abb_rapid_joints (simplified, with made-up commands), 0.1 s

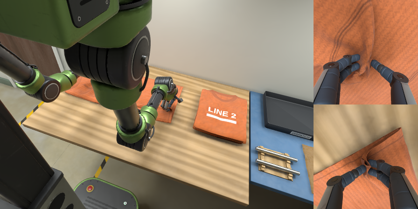R joints 0 7 83 -17 -53 -153, 573 -246 23, 0 0 -100, -93 36 0, 2, tips 0 -8 140, 12 12 143, -12 12 143. L joints -4 16 71 -26 -56 -137, 621 227 23, 0 0 -100, 86 51 0, 24, tips 0 21 145, 12 -21 146, -12 -21 146. Torso joints 710. Base. Camera -186 -394 843, 67 19 -72, 33 -94 6
T_ROB_R: MoveAbsJ [0.0,6.7,83.5,-16.9,-53.0,-153.0], v10, fine, tool0;
T_ROB_R: g_MoveTo 2.4;
T_ROB_R: Set_thumb [0.0,-7.6,139.9];
T_ROB_R: Set_index [11.5,12.2,143.3];
T_ROB_R: Set_middle [-11.5,11.7,143.1];
T_ROB_L: MoveAbsJ [-3.6,15.9,71.3,-26.1,-55.5,-136.9], v10, fine, tool0;
T_ROB_L: g_MoveTo 24.4;
T_ROB_L: Set_thumb [0.0,20.5,145.2];
T_ROB_L: Set_index [11.5,-21.0,146.3];
T_ROB_L: Set_middle [-11.5,-20.9,146.3];
Set_torso [710.1];
Set_base [0.0,0.0,0.0];

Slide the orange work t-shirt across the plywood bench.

T_ROB_R: g_MoveTo 6.7;
T_ROB_R: Set_thumb [0.0,-11.6,142.9];
T_ROB_R: Set_index [11.5,13.2,145.3];
T_ROB_R: Set_middle [-11.5,13.7,145.1];
T_ROB_L: g_MoveTo 13.0;
T_ROB_L: Set_thumb [0.0,12.5,142.2];
T_ROB_L: Set_index [11.5,-15.0,144.3];
T_ROB_L: Set_middle [-11.5,-14.9,144.3];
Set_base [0.1,0.0,0.0];
